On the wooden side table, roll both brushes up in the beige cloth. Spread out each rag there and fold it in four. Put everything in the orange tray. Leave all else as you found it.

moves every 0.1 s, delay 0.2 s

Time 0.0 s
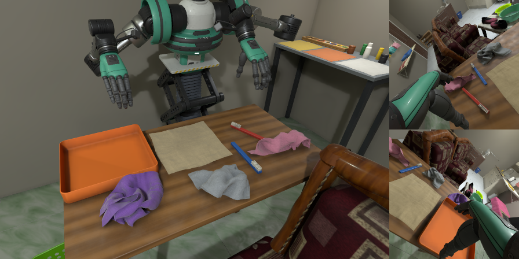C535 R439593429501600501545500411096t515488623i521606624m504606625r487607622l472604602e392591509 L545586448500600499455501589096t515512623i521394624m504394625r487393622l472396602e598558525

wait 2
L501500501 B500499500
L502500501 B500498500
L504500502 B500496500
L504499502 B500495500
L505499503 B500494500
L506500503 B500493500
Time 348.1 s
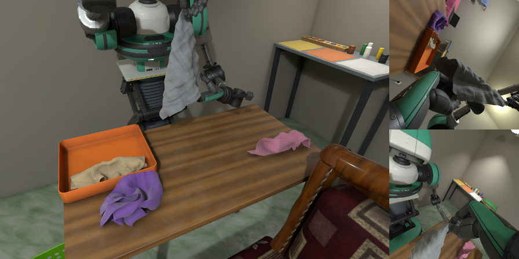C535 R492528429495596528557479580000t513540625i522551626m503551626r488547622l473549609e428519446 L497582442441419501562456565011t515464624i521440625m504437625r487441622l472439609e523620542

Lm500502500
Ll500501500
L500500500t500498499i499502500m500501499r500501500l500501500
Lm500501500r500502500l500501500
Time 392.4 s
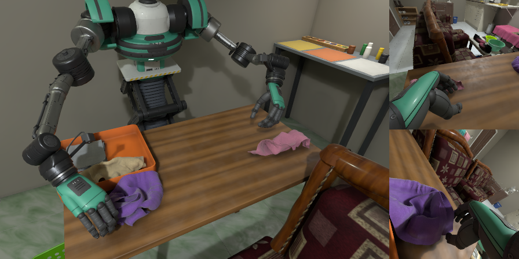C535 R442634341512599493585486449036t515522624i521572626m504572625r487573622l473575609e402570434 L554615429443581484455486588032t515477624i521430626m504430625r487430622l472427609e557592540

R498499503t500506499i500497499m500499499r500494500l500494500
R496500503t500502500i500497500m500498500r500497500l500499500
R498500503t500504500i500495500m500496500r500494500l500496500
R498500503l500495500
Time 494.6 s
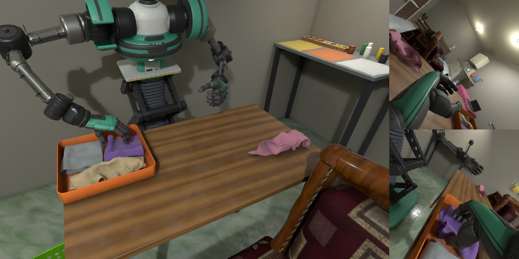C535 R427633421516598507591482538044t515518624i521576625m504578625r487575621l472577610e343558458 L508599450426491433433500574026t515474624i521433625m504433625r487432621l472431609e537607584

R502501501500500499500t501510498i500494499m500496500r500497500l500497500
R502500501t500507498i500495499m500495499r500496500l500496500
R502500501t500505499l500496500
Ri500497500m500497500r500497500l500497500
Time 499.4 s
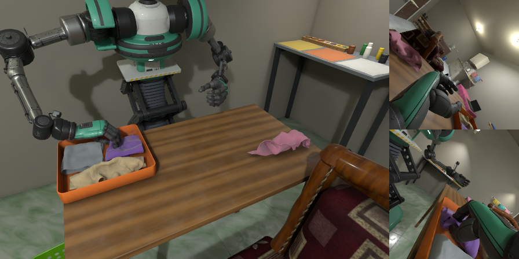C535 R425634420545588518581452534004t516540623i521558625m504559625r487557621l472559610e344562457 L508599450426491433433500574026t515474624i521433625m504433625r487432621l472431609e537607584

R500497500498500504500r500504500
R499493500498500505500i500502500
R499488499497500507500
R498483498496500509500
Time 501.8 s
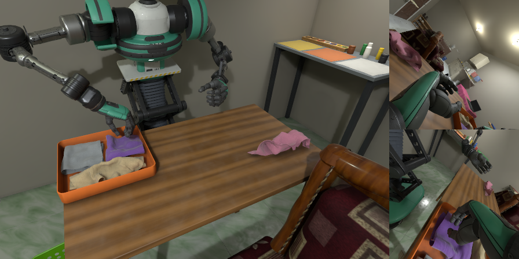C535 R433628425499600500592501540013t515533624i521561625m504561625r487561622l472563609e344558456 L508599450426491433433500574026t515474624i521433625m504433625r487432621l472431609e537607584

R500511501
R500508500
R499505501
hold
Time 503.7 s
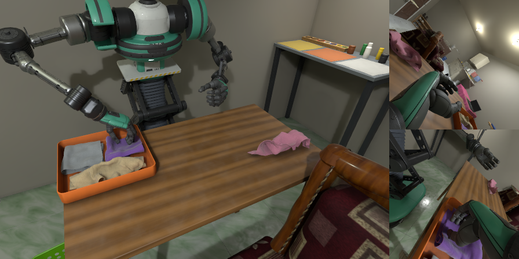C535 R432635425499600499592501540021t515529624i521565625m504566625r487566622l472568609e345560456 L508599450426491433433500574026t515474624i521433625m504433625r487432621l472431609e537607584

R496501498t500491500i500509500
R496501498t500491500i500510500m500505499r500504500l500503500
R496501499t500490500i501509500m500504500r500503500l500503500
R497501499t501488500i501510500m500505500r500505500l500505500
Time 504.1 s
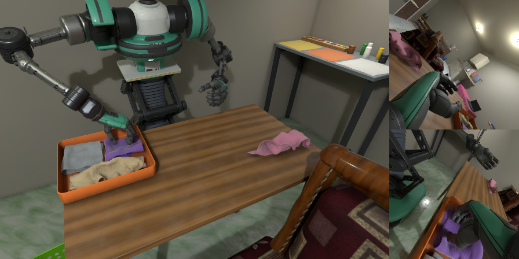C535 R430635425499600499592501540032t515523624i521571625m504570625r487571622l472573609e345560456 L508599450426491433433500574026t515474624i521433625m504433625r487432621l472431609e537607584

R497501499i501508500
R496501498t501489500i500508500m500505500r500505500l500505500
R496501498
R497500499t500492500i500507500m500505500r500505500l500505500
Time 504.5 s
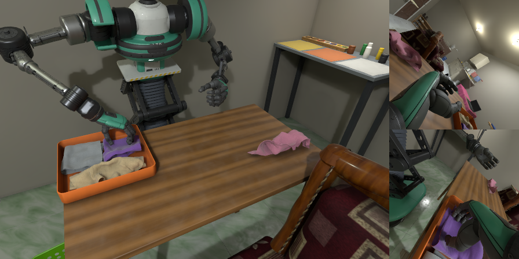C535 R430635424499600499592501540047t515516624i522579625m504575625r487576622l472578609e344560456 L508599450426491433433500574026t515474624i521433625m504433625r487432621l472431609e537607584

R497501499m500504500
R497501499t500495500i500506500m500506500r500505500l500505500
R497501499i499505501m500506501
R497500499i499503501
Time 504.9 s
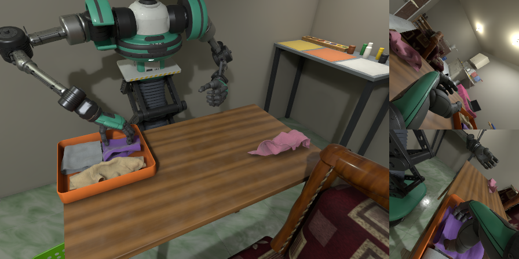C535 R428635424499600499592501540060t515508624i521586625m504581625r487581622l472584610e344559457 L508599450426491433433500574026t515474624i521433625m504433625r487432621l472431609e537607584

Rt500496501
Rt500503501i500499500m500499500r500496500l500496500
R500502500t500509500i500495500m500497499l500495500
Rt501513499i500493500m500496499
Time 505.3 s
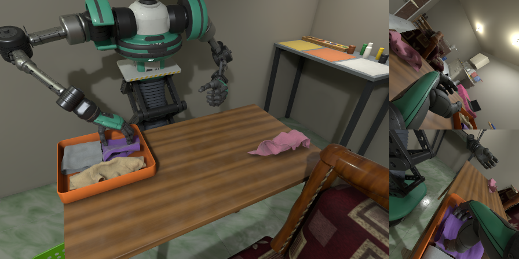C535 R427635423499600499592501540063t515508624i521587626m504585626r487584622l472586610e343559457 L508599451426491433433500574026t515474624i521433625m504433625r487432621l472431609e537607584

hold
R499501500500500501500t500507499i500494500m500496500r500497500l500498500
Ri500495499m500496500r500495500l500496500
Rt499500500m500496500r500495500l500495500
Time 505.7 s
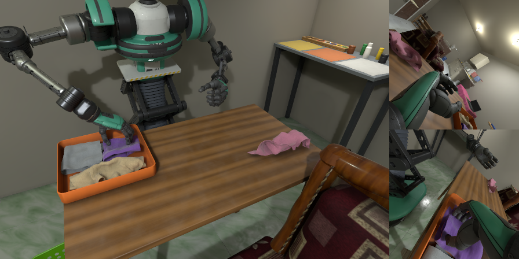C535 R428635423499600499592501540047t516520624i521583626m504581625r487580622l472581610e344559457 L508599451426491433433500574026t515474624i521433625m504433625r487432621l472431609e537607584

Ri500497500r500496500l500496500
Rm500498500r500497500l500497500
Rt500499500
R500499500
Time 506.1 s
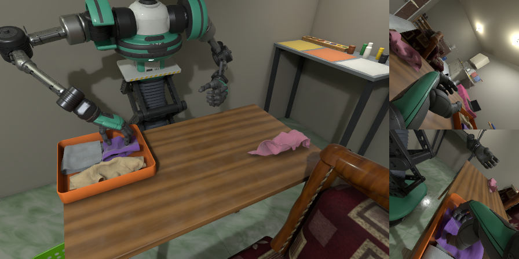C535 R427635423499600500592501540043t515521624i521579625m504577625r487574622l472575610e344559457 L508599451426491433433500574026t515474624i521433625m504433625r487432621l472431609e537607584

R500497500t500498500r500501500l500501500
R500493500t500496501i501500500m500502501r500505500l500505500
R500488500t500495501m500503501r500507500l501507500
R501483499t500497500i500499500m500501500r500504500l501504500
R501479498500501500500
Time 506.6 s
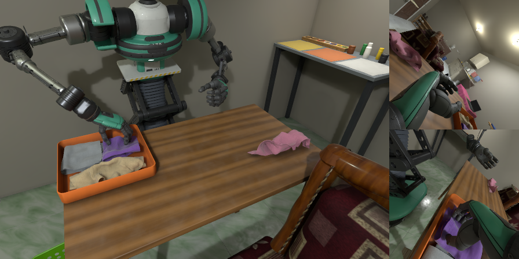C535 R427633423499600500592502540046t515517624i521578625m504577625r487576622l472578610e343559458 L508599450426491433433500574026t515474624i521433625m504433625r487432621l472431609e537607584

R501475496500503500500t500502500i500497500m500497500r500498500l500498500
R501470493500505500500t501506500i500498500m500499500r500494500l500494500
R502467490500507499500t500503500i500497500m500498500r500497500l500499500
R502469490501507499500t500503500r500498500l500498500
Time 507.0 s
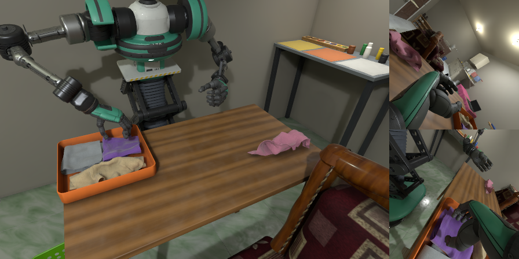C535 R428624422499600499593502538045t515516624i521577625m504577625r487578622l473580610e342557459 L508599450426491433433500574026t515474624i521433625m504433625r487432621l472431609e537607584

R502475491501506499500t500506499i500496499m500497499
R501486495t500501500i500499500m500499500
Rt500498500m500499500
hold
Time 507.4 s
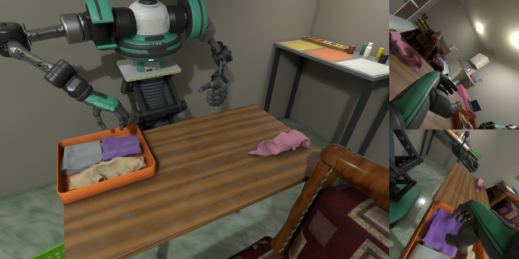C535 R428613418500600500596500530037t515522624i521573625m504575625r487575622l473577610e342555459 L508599450426491433433500574026t515474624i521433625m504433625r487432621l472431609e537607584

Ri500501500
hold
L502500499501502498500
L504500496504504495500m500499500r500499500l500499500
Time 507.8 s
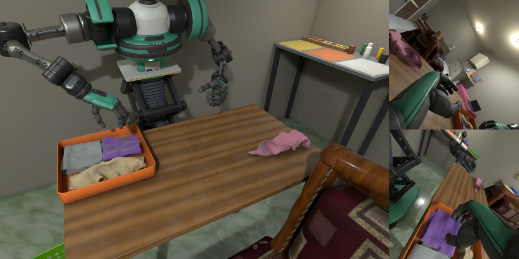C535 R428613418500600500596500529040t515519624i521574625m504574625r487575622l473577610e342555459 L508599450426491433433500574026t515474624i521433625m504433625r487432621l472431609e537607584

L508499494506506493500
L509500493507507492500t500501500i500499500
L509500492507508490500e527484486
R500499500 L510501491507508490500
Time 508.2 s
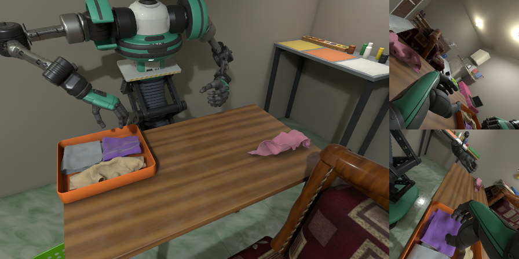C535 R428613418500600500596500530040t515519624i521574625m504574625r487575622l473577610e342555459 L510599449422500437437500578026t515474624i521433625m504432625r487432622l472430609e541605581

L511501490508509489500
L512501489508510488500l500499500
L512500489508510487500
L512501489507510486500t500501500m500499500r500499500
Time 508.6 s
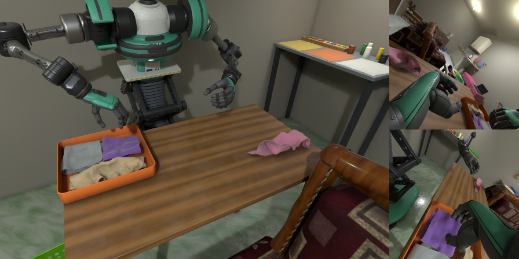C535 R428612418500600500596500530040t515519624i521574625m504574625r487575622l473577610e341555459 L514601445416518448447500585027t515474624i521432625m504432625r487432622l472430609e551599574

R500500500 L512501488507511485500
L512501488506511485500
L512501487506511485500
L511501487505511485500i500499500
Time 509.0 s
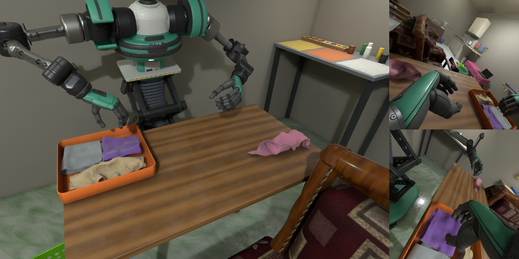C535 R428612418500600500596500530040t515519624i521574625m504574625r487575622l473577610e342555459 L519602441415539464461500592028t515475624i521432625m504431625r487431622l472429609e556596564

L510501487505511485500
L510502488504511485500
L509502488503511486500
L509502489502511486500
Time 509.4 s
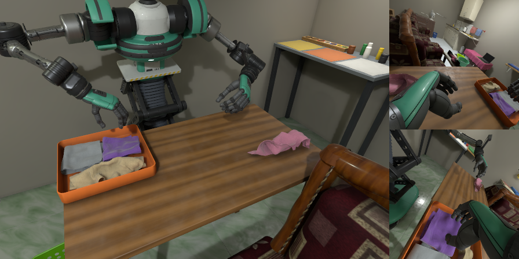C535 R428612418500600500596500530040t515519624i521574625m504574625r487575622l473577610e342555459 L523603436421558480475500597029t515475624i521431625m504431625r487431622l472429609e558594552

L508502489502510486500
L507502489501510486500
L506503488501511487500
L506503488501512486500
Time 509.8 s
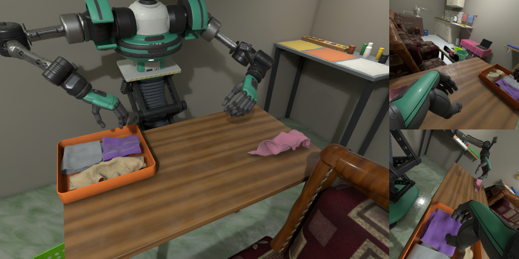C535 R428612418500600500596500530040t515519624i521574625m504574625r487575622l473577610e342555459 L527605433430571492489500599029t515475624i521431625m504431625r487431622l472429609e559592543

L506503488500512486500
L506503489499512485500
L506503489498513485500
L505503489498514485500
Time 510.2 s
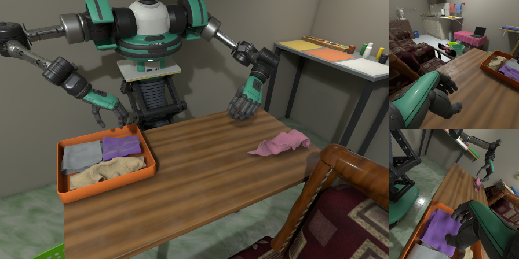C535 R428612418500600500596500530040t515519624i521574625m504574625r487575622l473577610e342555459 L530607428447585504507499600029t515475624i521431625m504431625r487431622l472429609e558588531

L505504489497514485500
L505504489497513485500
L505504489496513485500
L505505490496514486500
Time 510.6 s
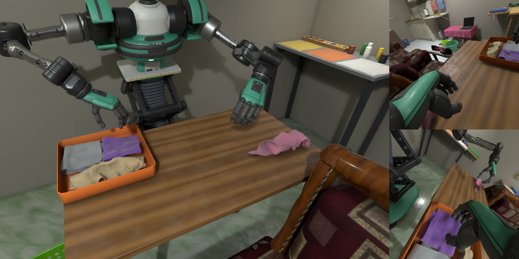C535 R428612418500600500596500530040t515519624i521574625m504574625r487575622l473577610e342555459 L533609424467594510526499596029t515475624i521431625m504431625r487431622l472429609e556584522

L505506491495514487500
L505505490494513487500
L505506490494512488500
L505506491494511489500
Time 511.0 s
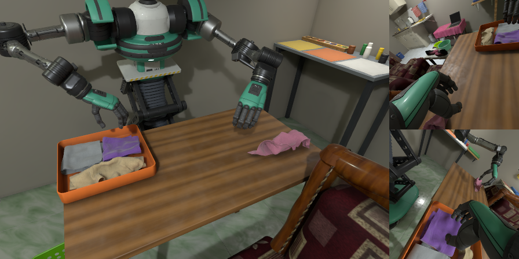C535 R428612418500600500596500530040t515519624i521574625m504574625r487575622l473577610e342555459 L536611419488599508544498590029t515475624i521431625m504431625r487431622l472429609e554581517

L505507492494511490500
L505507492494510491500
L505507491495509492500
L506507492495508493500
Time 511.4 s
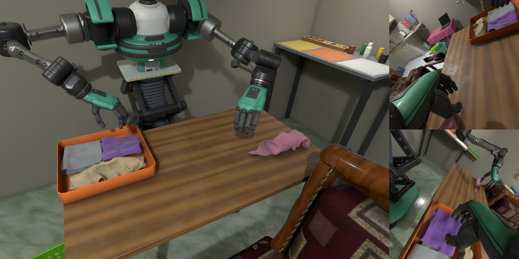C535 R428612418500600500596500530040t515519624i521574625m504574625r487575622l473577610e342555459 L539614415504600501557497582029t515475624i521431625m504431625r487431622l472429609e553581515

L506507492496507494500
L506507492496506495500
L505507492497505497500
L506508493498503498500
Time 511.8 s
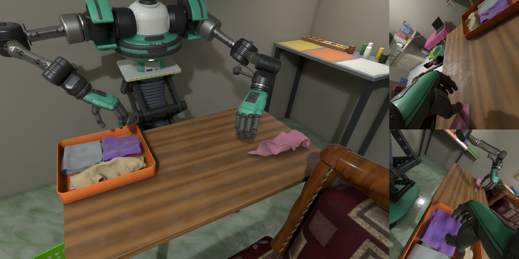C535 R428612418500600500596500530040t515519624i521574625m504574625r487575622l473577610e342555459 L541617412513599494566496575029t515475624i521431625m504431625r487431622l472429609e551581513

L506510493
L506511493
L506512494
L505511495
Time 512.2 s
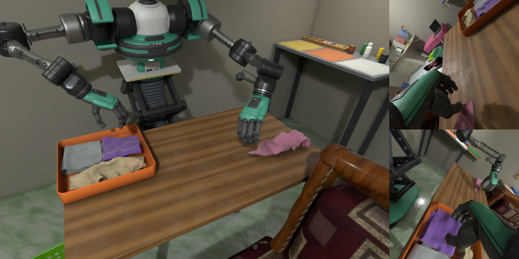C535 R428612418500600500596500530040t515519624i521574625m504574625r487575622l473577610e342555459 L544621408515598491568496573029t515475624i521431625m504431625r487431622l472429609e549581511

L504509497
hold
hold
L500499500
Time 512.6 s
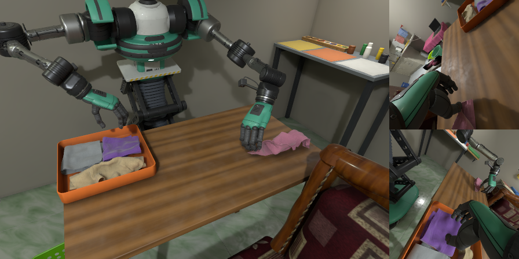C535 R428612418500600500596500530040t515519624i521574625m504574625r487575622l473577610e342555459 L546625407515598491568496573029t515475624i521431625m504431625r487431622l472429609e548581509

hold
hold
L500506500
L501512500
L502517501500500501500
